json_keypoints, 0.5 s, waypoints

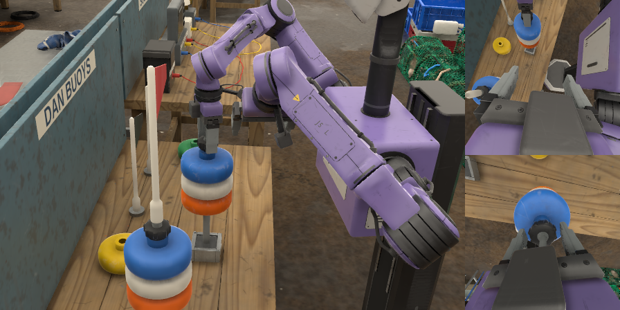R 438 -122 367, 0 0 -100, 20 -98 0, 69. L 353 161 546, -2 -63 -78, -100 3 0, 94. Base. Camera 541 1134 1027, -12 -87 -48, -99 12 3
{"right": {"points": [437.3, -121.9, 486.7, 428.9, -78.7, 366.6, 446.6, -165.6, 366.8]}, "left": {"points": [355.4, 236.8, 639.8, 296.2, 163.1, 546.4, 410.2, 159.9, 546.3]}, "base": [0.0, 0.0, 0.000]}

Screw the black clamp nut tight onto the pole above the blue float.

{"right": {"points": [438.5, -122.3, 485.9, 394.3, -115.8, 366.0, 482.0, -129.2, 365.8]}, "left": {"points": [355.6, 236.7, 639.8, 296.4, 163.1, 546.5, 410.3, 159.9, 546.3]}}
